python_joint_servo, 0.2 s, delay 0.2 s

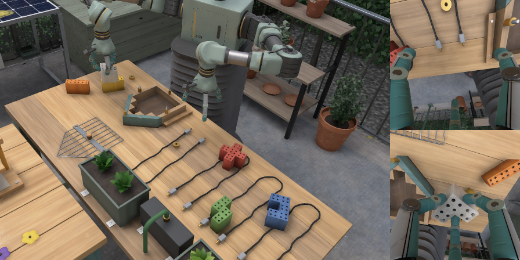R joints 111 55 -104 107 -114 109 -38, 467 -306 174, 1 0 -100, -60 -80 0, 37, tips 0 -26 146, 21 13 146, -24 14 146. L joints 101 36 -93 114 -116 108 -47, 441 143 151, 0 0 -100, 0 -100 0, 142, tips 0 82 147, 71 -41 147, -71 -41 147. Torso joints 287. Base. Camera 1530 559 1053, -69 -28 -67, -44 90 8
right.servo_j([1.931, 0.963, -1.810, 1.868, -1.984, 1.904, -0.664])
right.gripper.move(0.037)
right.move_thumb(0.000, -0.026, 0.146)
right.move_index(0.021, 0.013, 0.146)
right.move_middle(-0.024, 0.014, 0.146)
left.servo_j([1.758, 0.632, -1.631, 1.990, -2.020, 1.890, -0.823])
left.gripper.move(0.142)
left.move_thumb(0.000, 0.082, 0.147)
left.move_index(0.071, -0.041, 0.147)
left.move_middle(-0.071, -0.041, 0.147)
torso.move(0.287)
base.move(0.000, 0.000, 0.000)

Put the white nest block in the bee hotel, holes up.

right.servo_j([1.952, 0.889, -1.804, 2.054, -1.919, 1.836, -1.152])
right.gripper.move(0.022)
right.move_thumb(0.000, -0.018, 0.143)
right.move_index(0.013, 0.007, 0.142)
right.move_middle(-0.013, 0.007, 0.141)
